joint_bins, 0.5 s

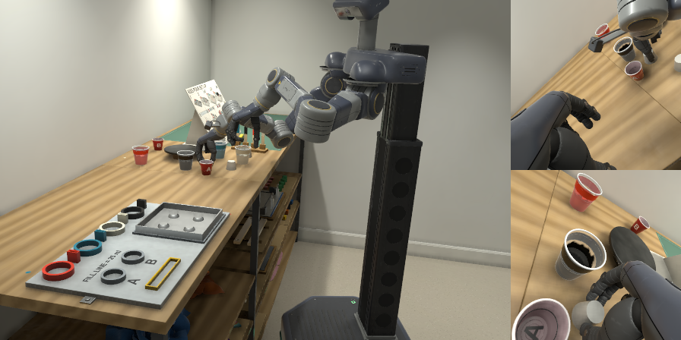R joints 15 46 -53 84 0 -101 71, 569 -144 27, 0 0 -100, 78 -63 0, 26, tips 15 24 124, 24 65 125, 6 65 125, -10 40 63, -21 40 57. L joints 49 87 -76 122 65 -79 51, 432 107 171, 1 0 -100, -93 37 -1, 63, tips 15 -8 127, 22 -88 128, 4 -83 128, -12 -48 107, -25 -54 103. Torso joints 572. Base. Camera 476 1629 538, -5 -96 -29, -100 4 4

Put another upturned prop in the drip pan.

128 128 128 128 128 128 128 31 128 127 128 128 127 128 128 128 128 128 128 125 127 128 126 128 128 128 128 128 128 128 254 128 132 127 128 123 127 128 119 126 128 129 113 128 131 107 128 128 128 128
